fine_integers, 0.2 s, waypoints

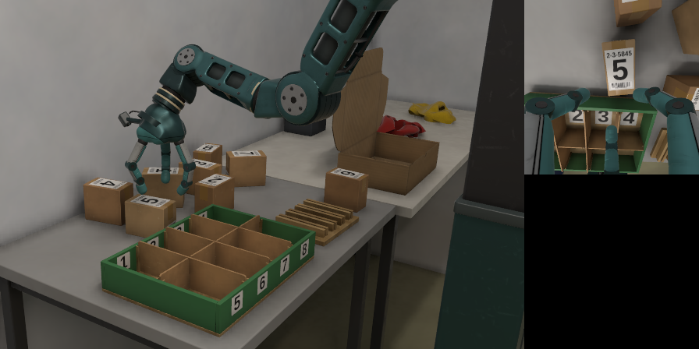R 521 34 926, -1 0 -100, -42 -91 0, 69, tips 0 -43 153, 37 21 153, -37 21 153. Base. Camera -235 879 1333, 50 -80 -32, -84 -54 4
52059,3390,92625,30662,-6700,-75,6919,0,-4329,15270,3694,2133,15276,-3702,2137,15311,0,0,0

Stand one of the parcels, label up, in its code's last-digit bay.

54513,2227,91617,30904,-5353,60,7385,0,-4500,15263,3950,2215,15266,-3944,2311,15300,-2,0,0
